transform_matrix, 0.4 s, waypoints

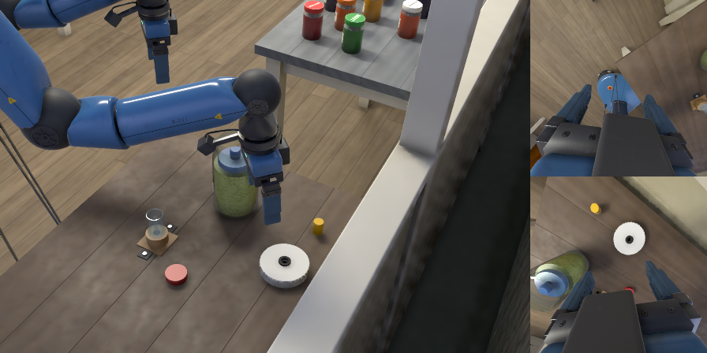R 555 -335 164, 9 0 -100, -2 -100 0, 94. L 447 114 182, 0 0 -100, 0 -100 0, 94. Base. Camera 298 -1091 916, 24 71 -66, 96 -29 3
right matrix: 0.996 -0.024 0.088 0.555 -0.025 -1.000 0.003 -0.335 0.088 -0.005 -0.996 0.164; gripper: 0.094
left matrix: 1.000 0.000 0.000 0.447 0.000 -1.000 0.000 0.114 0.000 0.000 -1.000 0.182; gripper: 0.094
base: 0.000 0.000 0.000

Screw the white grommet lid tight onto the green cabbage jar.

right matrix: 0.996 -0.087 0.002 0.556 -0.087 -0.996 0.000 -0.370 0.002 0.000 -1.000 0.045
